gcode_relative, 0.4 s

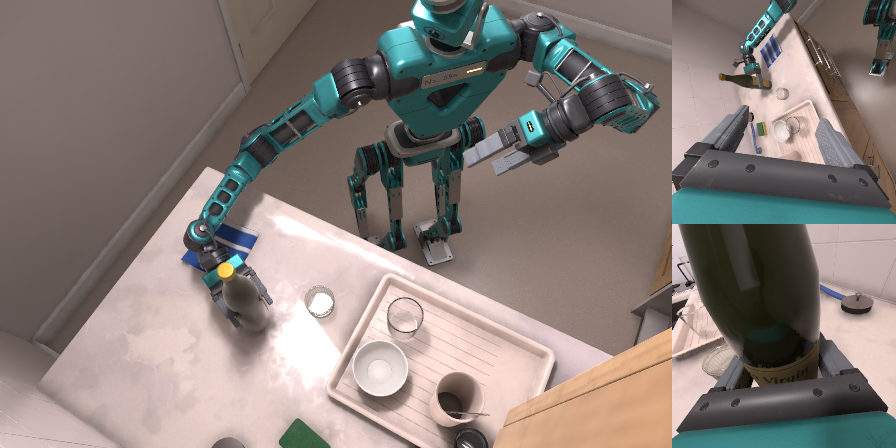R 439 -582 1000, 89 35 -29, 36 -93 0, 76. L 406 -83 1307, -15 -69 -70, -7 72 -69, 94. Camera 832 -450 2069, -45 9 -89, 28 96 -5

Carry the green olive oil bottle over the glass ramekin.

T1 G91 G1 X0.0 Y0.0 Z24.3 A0.0 B0.0 C0.0 S66.2
